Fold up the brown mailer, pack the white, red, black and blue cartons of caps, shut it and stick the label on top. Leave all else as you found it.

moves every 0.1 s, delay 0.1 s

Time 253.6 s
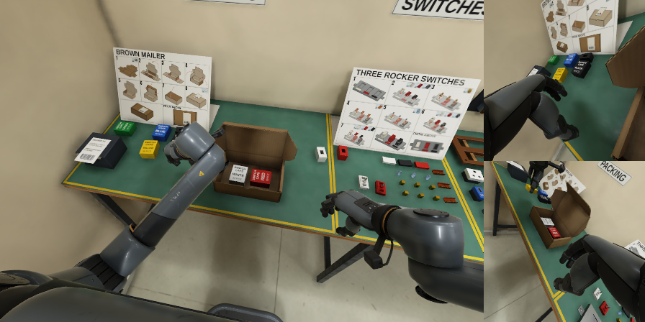C552 R562632308496600507461492592032t517522624i526571624m506571625r485572621e631542229 L456643363500600499580499440069t516496624i527411625m506411624r487460566e432617272 E510552

L462503513500481500500
L462503513500481501500
L462504513500481501500
L466504512500483500500
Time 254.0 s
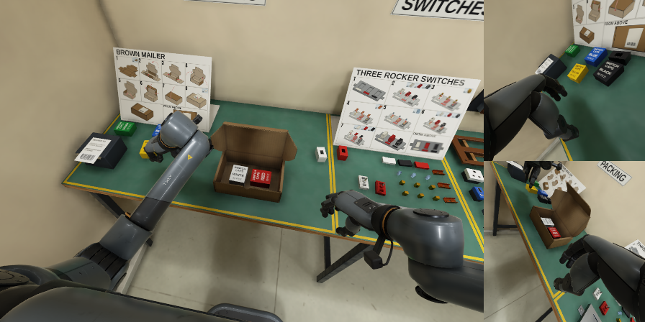C552 R562632308496600507461492592032t517522624i526571624m506571625r485572621e631542229 L441644369501600499592499462069t516496624i527411625m506411624r487460566e433616276 E510552

L480502507500490500500
hold
hold
hold
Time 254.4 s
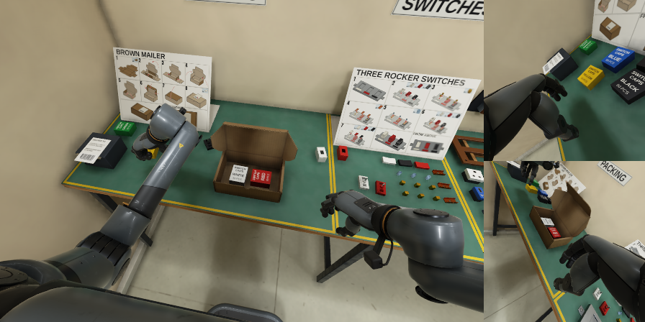C552 R562632308496600507461492592032t517522624i526571624m506571625r485572621e631542229 L432645372501600499597499477069t516496624i527411625m506411624r487460566e434614280 E510552

hold
B501500500
B510500500
B526500500
